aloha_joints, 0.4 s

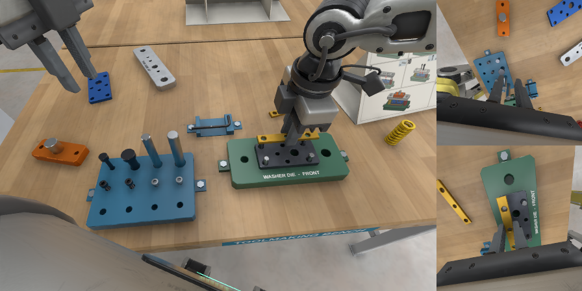R joints 109 14 -114 100 -74 69 143, 405 -17 74, 1 0 -100, -90 -43 -1, 17. L joints 130 80 -101 132 114 -106 -40, 281 300 216, 0 0 -100, 100 -7 0, 24. Torso joints 402. Base. Head 20 54. Camera 108 25 405, 55 20 -81, 34 -94 0
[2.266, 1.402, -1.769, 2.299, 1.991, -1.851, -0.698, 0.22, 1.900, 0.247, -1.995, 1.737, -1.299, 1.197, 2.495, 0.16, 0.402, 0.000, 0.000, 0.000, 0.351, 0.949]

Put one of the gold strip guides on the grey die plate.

[2.266, 1.402, -1.769, 2.299, 1.991, -1.851, -0.698, 0.22, 1.885, 0.242, -2.006, 1.735, -1.314, 1.183, 2.500, 0.01, 0.402, 0.000, 0.000, 0.000, 0.351, 0.949]
